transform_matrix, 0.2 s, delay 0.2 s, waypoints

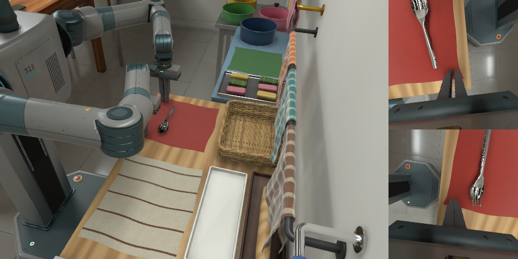R 410 88 836, 0 0 -100, 100 -1 0, 0. L 418 316 836, 0 -1 -100, -100 0 0, 8. Base. Camera 779 -694 1616, -16 73 -67, 97 24 3
right matrix: 0.008 1.000 0.002 0.410 1.000 -0.008 0.000 0.088 0.000 0.002 -1.000 0.836; gripper: 0.000
left matrix: -0.004 -1.000 -0.005 0.418 -1.000 0.004 -0.007 0.316 0.007 0.005 -1.000 0.836; gripper: 0.008
base: 0.000 0.000 0.000

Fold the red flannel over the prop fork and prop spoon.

right matrix: 0.010 1.000 0.004 0.419 1.000 -0.010 -0.003 0.086 -0.003 0.004 -1.000 0.841; gripper: 0.040
left matrix: 0.000 -1.000 -0.004 0.427 -1.000 0.000 -0.006 0.317 0.006 0.004 -1.000 0.841; gripper: 0.051
